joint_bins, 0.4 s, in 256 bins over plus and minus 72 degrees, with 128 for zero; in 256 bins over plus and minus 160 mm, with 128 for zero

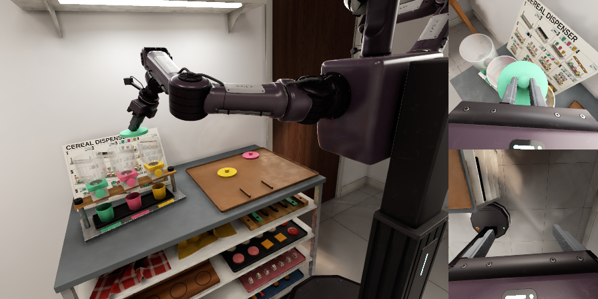R joints 7 143 -8 102 -78 52 97, 361 -468 1210, 0 0 -100, 7 -100 0, 110. L joints 120 77 -101 79 -81 -25 -48, 549 618 1153, 44 46 -77, 72 -69 0, 21. Torso joints 746. Base. Camera -354 678 1355, 84 -40 -36, -45 -89 -8

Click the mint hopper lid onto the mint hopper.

128 128 128 128 128 128 128 255 130 128 120 101 141 130 111 0 127 128 128 128
